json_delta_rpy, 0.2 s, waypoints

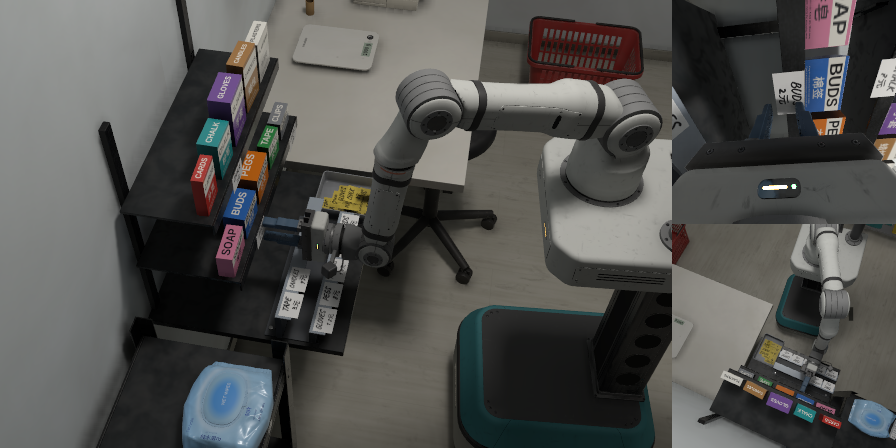R 725 117 139, 99 -11 0, 0 0 100, 33. Camera 487 1201 1446, 6 -65 -76, -100 -9 0

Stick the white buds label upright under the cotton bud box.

{"arm": {"position": {"x": 5.9, "y": 26.5, "z": -2.5}, "rotation": {"roll": 0.0, "pitch": 0.0, "yaw": 0.3}, "grip": 0.29}}
